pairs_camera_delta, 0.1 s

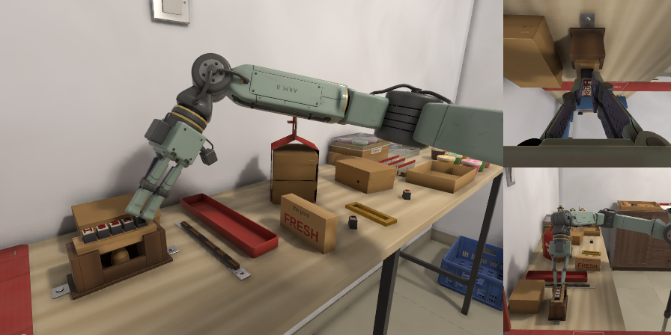R -182 61 467, -46 88 -13, 62 21 -75, 15. Camera 291, 0 -96 -27

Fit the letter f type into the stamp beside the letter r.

position x=+0 y=+4 z=+1 rotation rx=+0.0 ry=+0.0 rz=+0.0 grip=-15
